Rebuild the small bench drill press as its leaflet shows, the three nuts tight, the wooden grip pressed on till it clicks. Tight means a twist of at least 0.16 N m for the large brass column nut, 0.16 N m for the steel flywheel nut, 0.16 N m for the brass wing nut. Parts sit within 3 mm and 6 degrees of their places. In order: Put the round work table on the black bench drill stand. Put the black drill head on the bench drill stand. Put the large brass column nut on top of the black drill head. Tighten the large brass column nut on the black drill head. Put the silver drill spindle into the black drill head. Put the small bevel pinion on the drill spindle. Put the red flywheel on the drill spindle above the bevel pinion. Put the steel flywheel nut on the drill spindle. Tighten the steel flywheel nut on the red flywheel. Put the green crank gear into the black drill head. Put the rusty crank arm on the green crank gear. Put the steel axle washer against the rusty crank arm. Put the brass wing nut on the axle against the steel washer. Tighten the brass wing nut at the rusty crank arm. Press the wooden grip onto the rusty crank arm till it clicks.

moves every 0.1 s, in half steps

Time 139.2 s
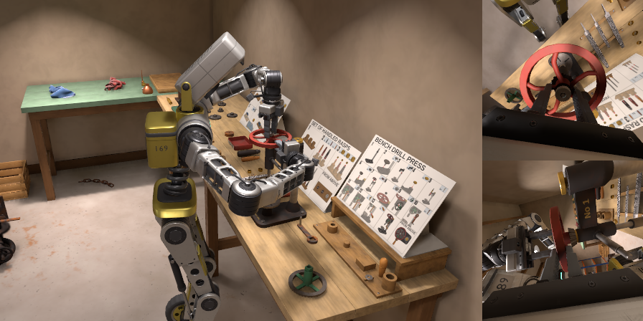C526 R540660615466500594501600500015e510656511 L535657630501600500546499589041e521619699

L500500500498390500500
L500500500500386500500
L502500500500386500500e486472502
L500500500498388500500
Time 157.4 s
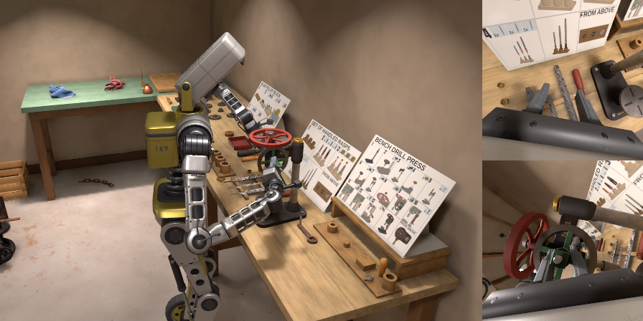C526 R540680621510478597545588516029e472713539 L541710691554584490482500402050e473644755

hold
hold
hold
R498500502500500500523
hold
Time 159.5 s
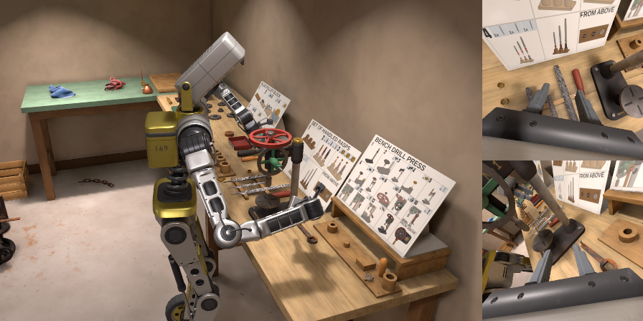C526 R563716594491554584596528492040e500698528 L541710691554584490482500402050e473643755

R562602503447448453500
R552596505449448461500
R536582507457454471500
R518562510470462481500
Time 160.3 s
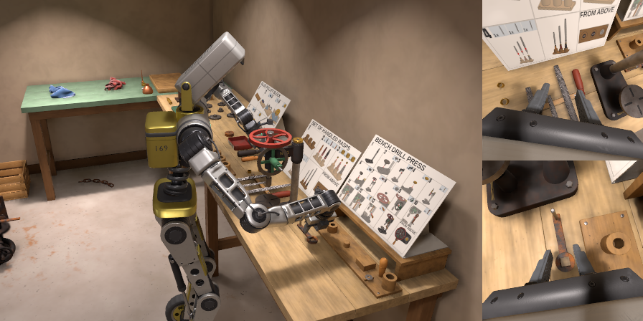C526 R575742595483588544593500536040e519693542 L541710691554584490482500402050e473643755

hold
R496512510e494512508
R490526516502502502500
R490532518
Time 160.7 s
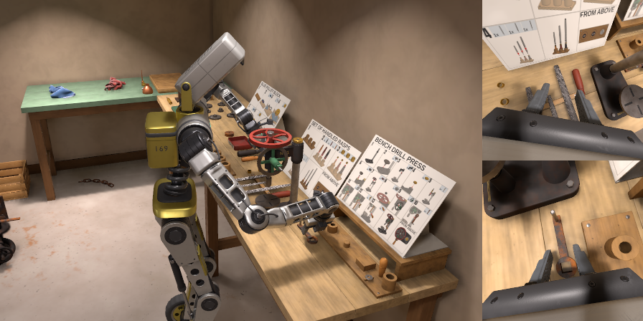C526 R574745598483587545594501535040e518695544 L541710692554584490482500402050e473644755

R494530516
R496520510
R498508504500500498460
hold
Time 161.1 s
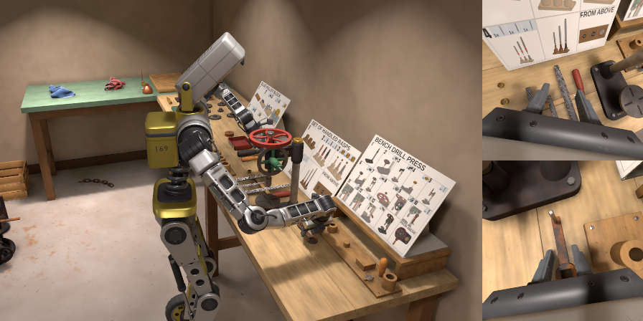C526 R573749600483588545594500535020e517697545 L541709691554584490482500402050e473644755

hold
hold
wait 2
R500480500
R500460500500504504500
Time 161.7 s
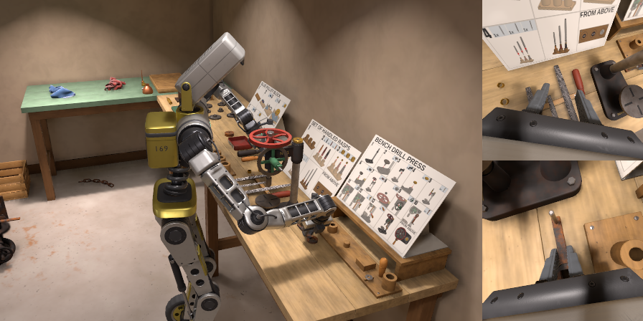C526 R573748600483588545594500535017e517697544 L541710691554584490482500402050e473644755

R498446500500526516500
R494440500499550530500
R488438498499564542500
R484440496499570548500e490502490
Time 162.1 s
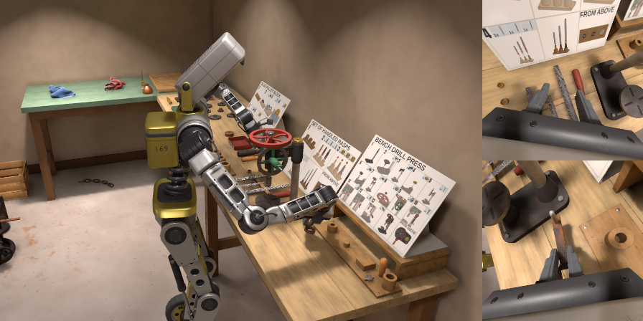C526 R572735599481584550598520503017e517695542 L541710691554584490482500402050e473644755

R478442494497570550500e486506490
R476444494497568552500
R476446492497568556500
R474446492497568558500
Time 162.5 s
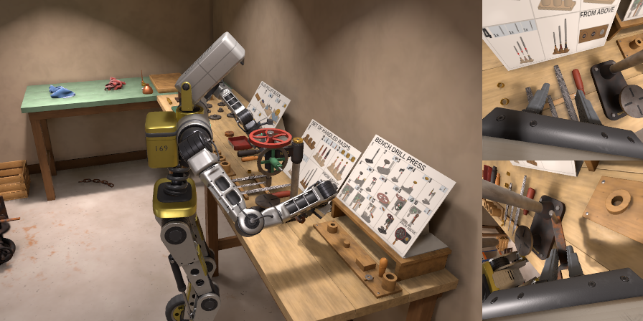C526 R567723598478577559572554456017e514696539 L541710691554584490482500402050e473643755

R472446492495566558500e487488466
R472446492493564560500e487484464
R470446493493562562500
R470448493493560564500
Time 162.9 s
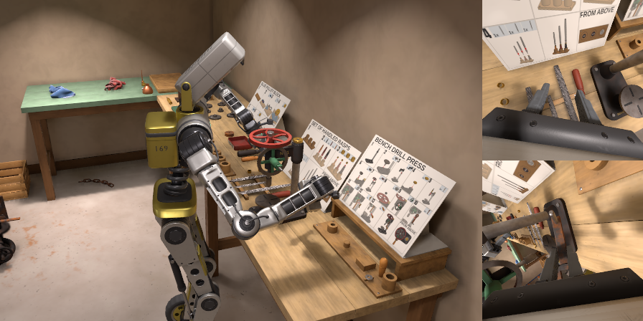C526 R560711596476570567513571431017e510694532 L541709691554584490482500402050e473643755

R470450493493558566500
R470450495493556568500
R470452499493554570500
R472454500491552570500
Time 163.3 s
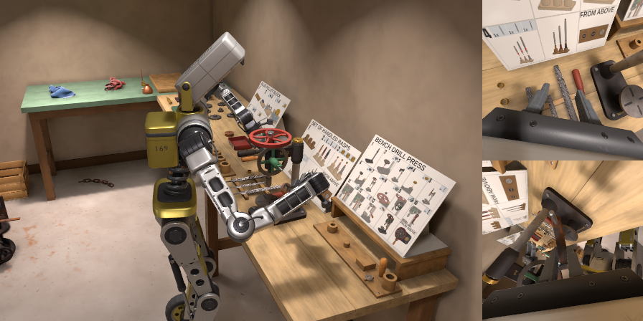C526 R554700595473561575450557435017e507692527 L541710691554584490482500402050e473643755

R472460506491550572500
R472462512491548572500
R474470520491542566500e490500492
R480482524491534556500
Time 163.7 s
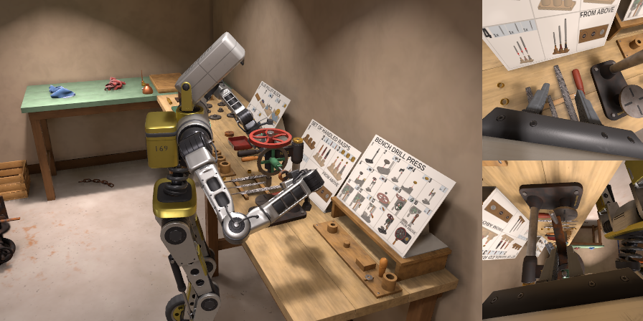C526 R548692598472552581410515459017e504690523 L541710691554584490482500402050e473644755

R488490516495520534500
R496496504500506512500
hold
hold
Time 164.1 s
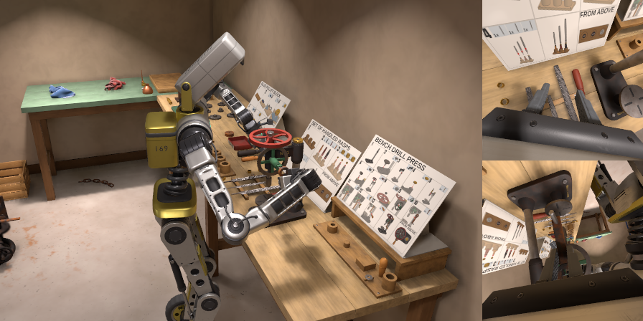C526 R546691600471548582406500466017e503691523 L541710691554584490482500402050e473644755

R496502510500498502500
R490502520
R488500526
R488498528
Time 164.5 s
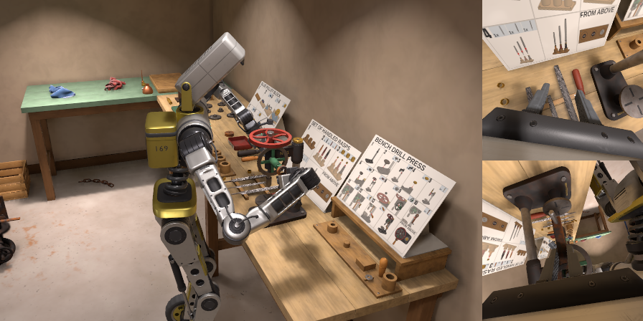C526 R545692604470548582406499466017e504692524 L541710691554584490482500402050e473644755

R492498524
R494500516
R496500508
R498500504
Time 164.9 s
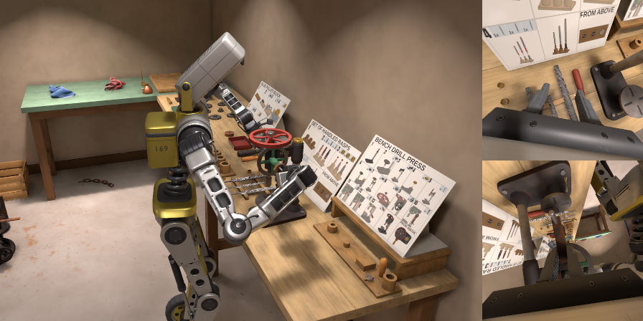C526 R543691607470548582406500466017e504692526 L541710691554584490482500402050e473644755

hold
hold
R498500508
R496500514
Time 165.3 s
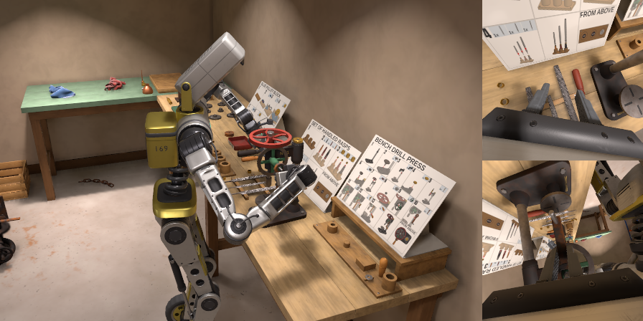C526 R543691609470548582406500466017e505693526 L541710691554584490482500402050e473644755

hold
hold
R500500502500500500523
hold
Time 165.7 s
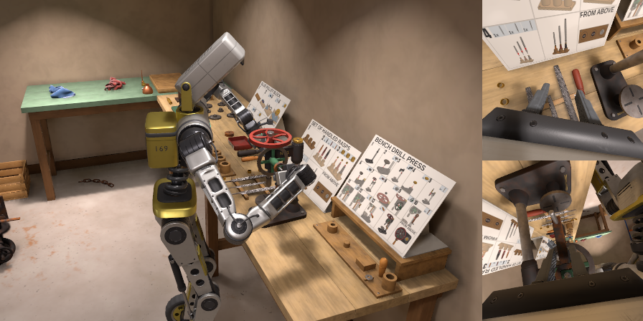C526 R543691609470548582406500466039e505693526 L541710691554584490482500402050e473644755

hold
hold
R500500496
R504492484
R511484470498498498500
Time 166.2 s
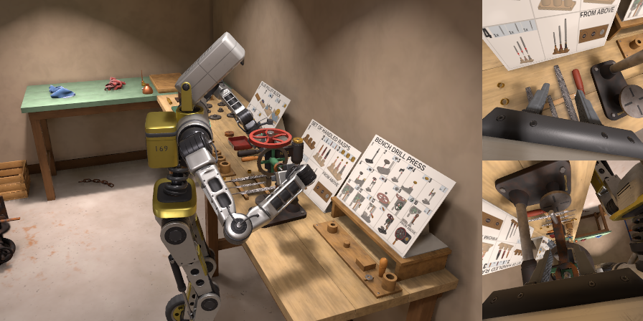C526 R543691608470548582406500466040e505692526 L541710692554584490482500402050e473644755

R519478454496498490500
R529482441492496478497
R547498431483492462500e510472486
R565520421475488452500
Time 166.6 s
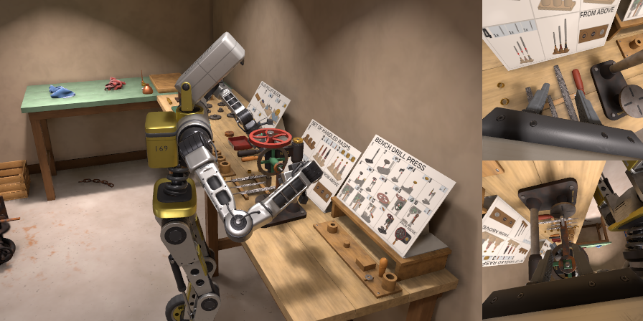C526 R550688596476559577408513462037e506687522 L541709691554584490482500402050e473643755

R577536419473486450500
R583546419473484452500
R585552421473482454500
R585554423471482458500
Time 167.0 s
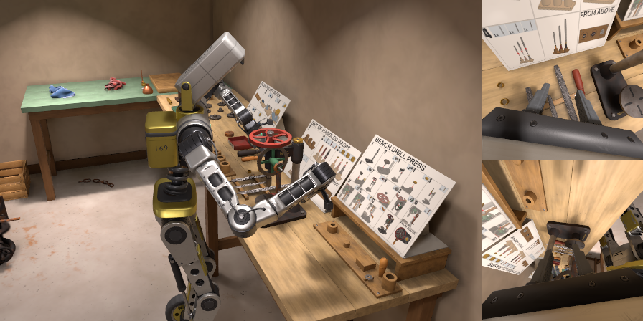C526 R567697578492578562423534447037e509681520 L541710691554584490482500402050e473643755

R585556423469482463500
R585558425469480465500
R585560427469480465500
R585560427467480467500
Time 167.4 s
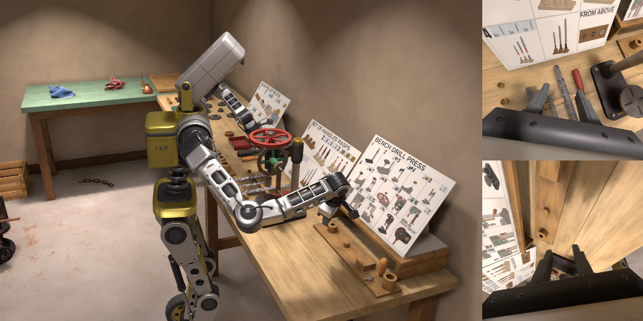C526 R586709561507590543442539428037e514678522 L541710691554584490482500402050e473643755

R583560427465478469500
R583562429463478471500
R583564429461476471500
R581564431460476473500
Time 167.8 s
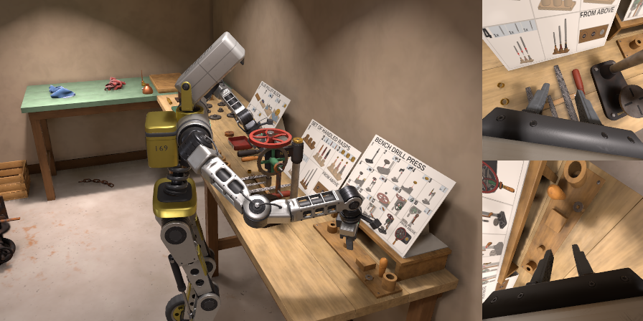C526 R604722545521595521464528411037e520677527 L541710691554584490482500402050e473643755

R571564439460476475500
R559560449462478479500
R539550465466482483500
R524538480474486486500
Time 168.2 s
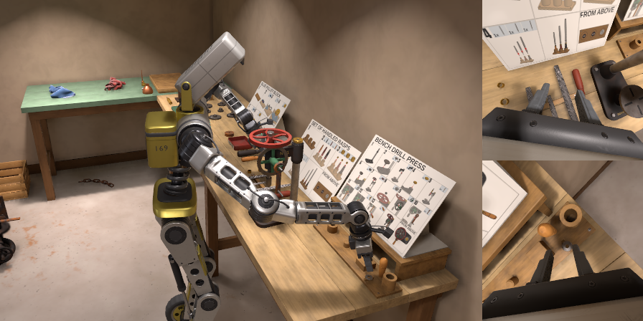C526 R616735533534594499482506402037e525677534 L541710691554584490482500402050e473643755

R510522492486492492500
R504508500
R502502502
hold
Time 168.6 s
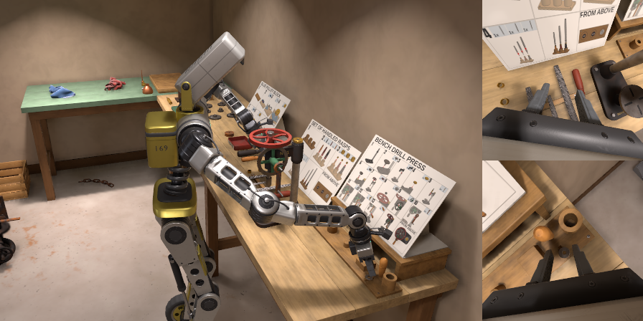C526 R617738532537593495486500401037e525678535 L541710691554584490482500402050e473643755

R500502500
R500514502
R500528502
R500532502
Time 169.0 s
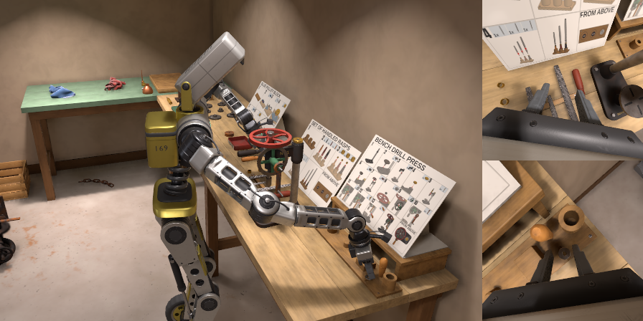C526 R617742533537593495486500401037e526679536 L541710691554584490482500402050e473643755

R500530500
R500520500
R500508500500500500463
hold
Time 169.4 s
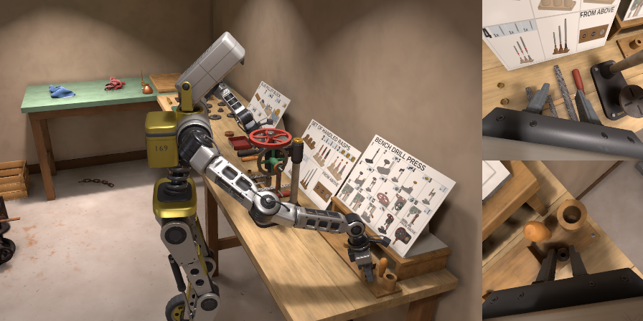C526 R617745533537593495486500401025e526680538 L541710691554584490482500402050e473643755

hold
hold
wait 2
R500480500
R498458502502498500500
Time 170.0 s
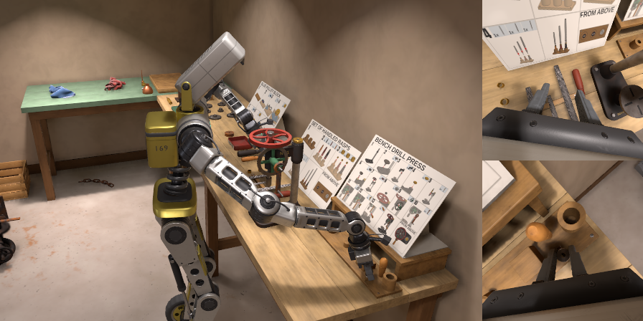C526 R617742533537593495486500401024e526680537 L541710691554584490482500402050e473643755

R486442514520486498500
R468434529538472497500
R445428547550464495500e445508439
R423424567556460495500
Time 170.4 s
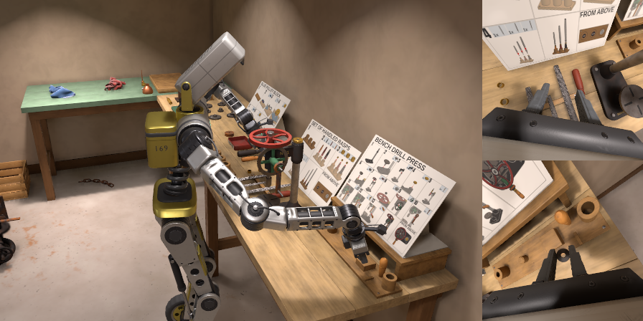C526 R608728541538588529507528404024e518679526 L541710691554584490482500402050e473643755

R411426576554460493500
R409430580552462491500
R409432582552466489500
R411432584552468489500
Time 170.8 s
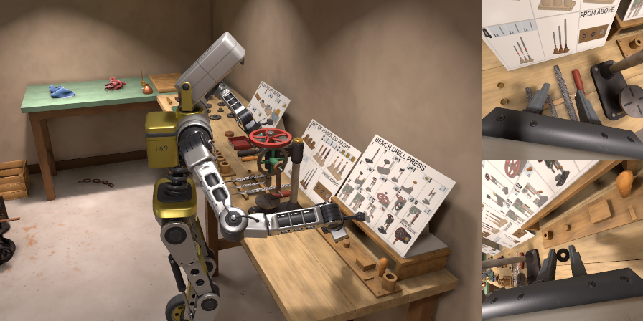C526 R589712558531567568533559426024e502681516 L541709691554584490482500402050e473643755

R411432584552468489500
R413432584552468487500e452536501
R413432586554470485500
R413432587554472485500
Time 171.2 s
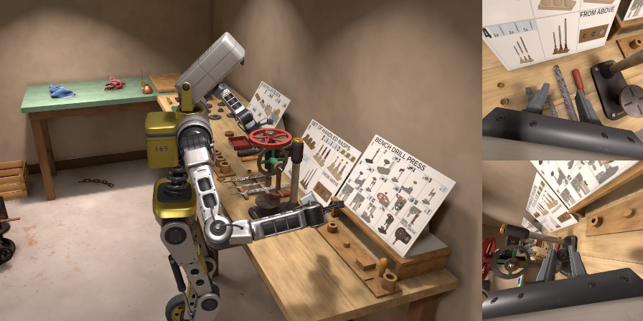C526 R570697576517534593553576462024e491688515 L541710691554584490482500402050e473644755

R415430585556472485500
R417432583558474483500
R425440579556476483500
R435450571552480485500
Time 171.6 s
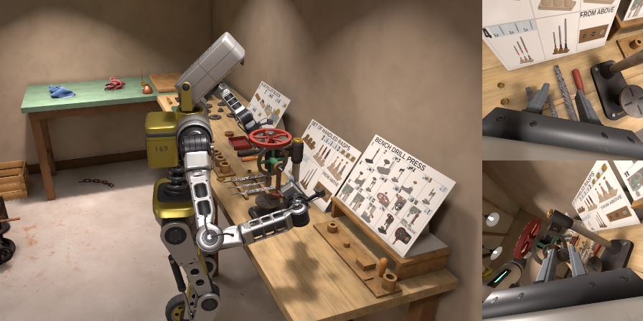C526 R553684594501492600566575505024e484700523 L541709691554584490482500402050e473644755

R451464557544484487500
R467480541532488491500
R484490522518494496500
R496496506506498498500
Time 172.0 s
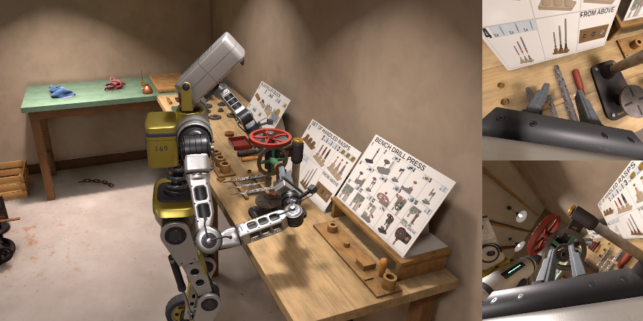C526 R547679601493473596569568525024e482709533 L541710692554584490482500402050e473644755

R500500500
hold
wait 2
R498500506500502500500
R494500514500504500500
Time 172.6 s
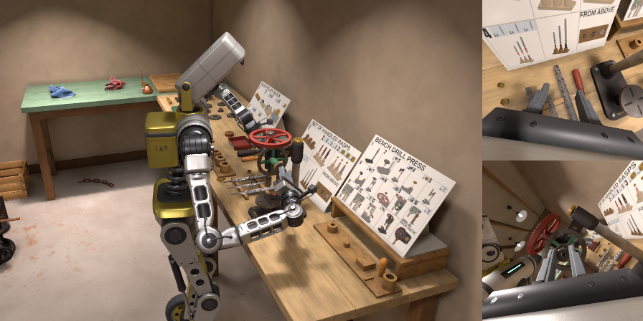C526 R547680602493473596569568524024e482709534 L541710691554584490482500402050e473644755

R492500516
R494500514
hold
hold
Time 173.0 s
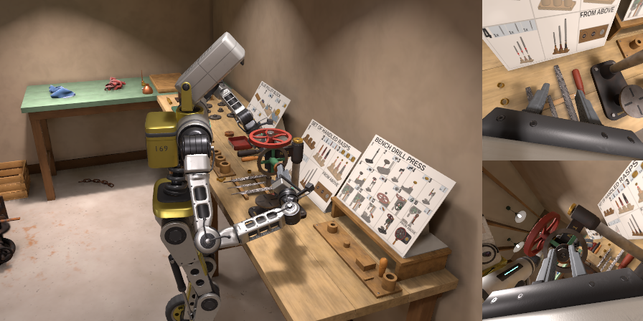C526 R546680605494473596569568523024e480709534 L541710691554584490482500402050e473644755

hold
R498500506
R496500512
R494500514
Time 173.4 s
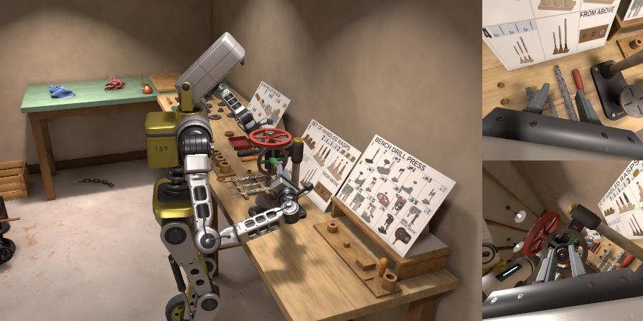C526 R545680606494473596570568523024e480710535 L541710691554584490482500402050e473644755

R494500514
hold
hold
R498500506500500500500
hold
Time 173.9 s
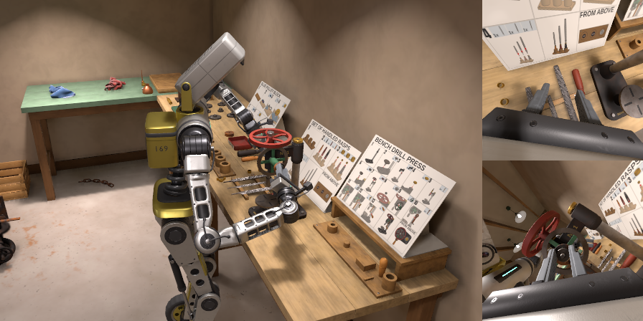C526 R545680607494472596569568524024e480710535 L541709691554584490482500402050e473644755

R498500506500500500516
hold
hold
hold
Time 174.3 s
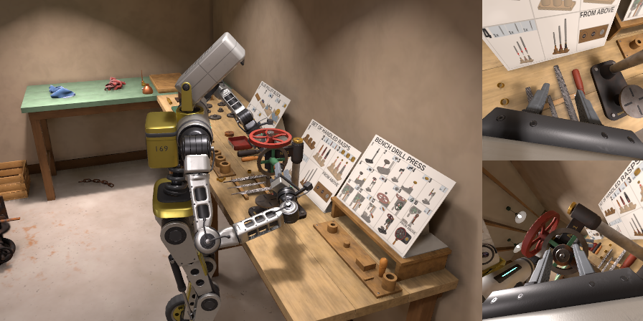C526 R545680607495472596569568524040e480710536 L541710691554584490482500402050e473644755

R498500500 L498502502502502500512
R504498486 L486508506504518504500
R513500466496502498500 L468518513508536510500
R529504445478510490500 L448528523508546512500
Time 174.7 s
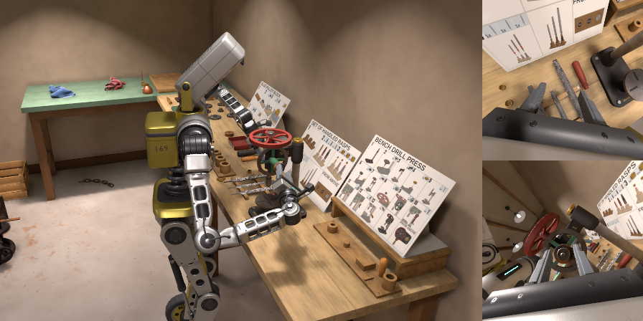C526 R547680602496475597571568520040e480709534 L536712694547587485464503407062e469644756

R543508433456518479510 L430536529508550510500
R557506433437520471500e535434429 L413542535506552508500
R571506439425520465500 L401548538506552508500
R579506441419516463500 L397548536504552508500e390514488
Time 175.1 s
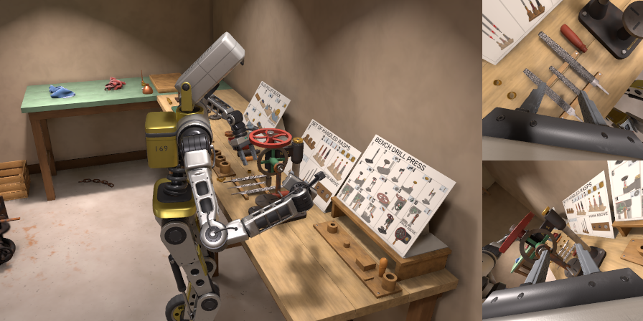C526 R560681588510524597585549479050e488695519 L516722701533590473432503427062e445649757

R581504441417512465500 L395548534502550506500e400500480
R581502439417508469500 L395548532502548504500e412490476
R577500439422504473500 L396548530500548504500e426488475
R561496447436500481500 L406550522498546502500
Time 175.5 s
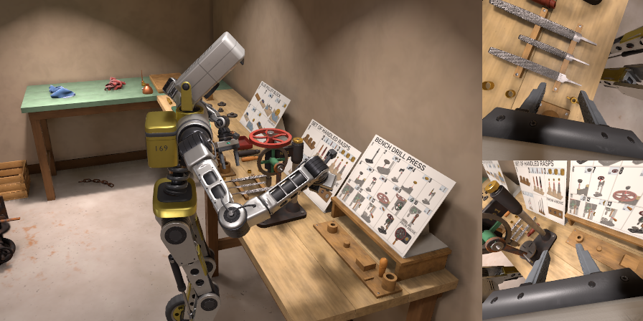C526 R577682575524571567590509458050e503676513 L494733708519591464411501455062e425648752

R543496461456500489500 L422550513498542500500e484482494
R522498480478500494500e524490510 L448544505498534500500e514486506
L472536498498524502500e530494513
L488522496498514502500e522500510
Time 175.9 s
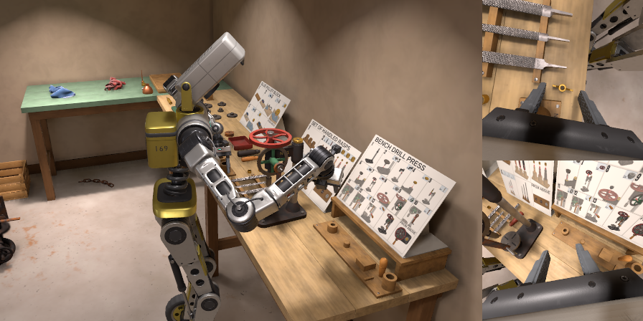C526 R581681571527579556590500457050e509672515 L484741709510591459403500476062e426645752

R500500502500500500500
L500500500
R500500500
hold
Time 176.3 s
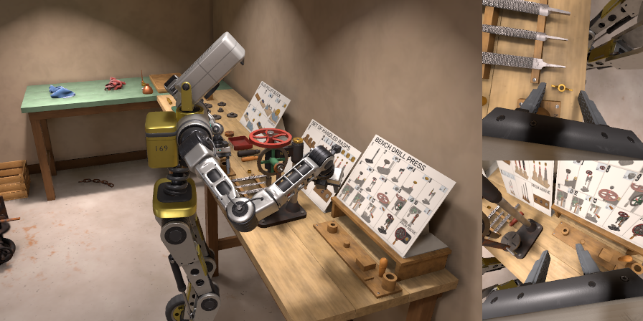C526 R581681571526579555590500457050e509672515 L484742709510590458403500477062e427645752

hold
hold
hold
hold
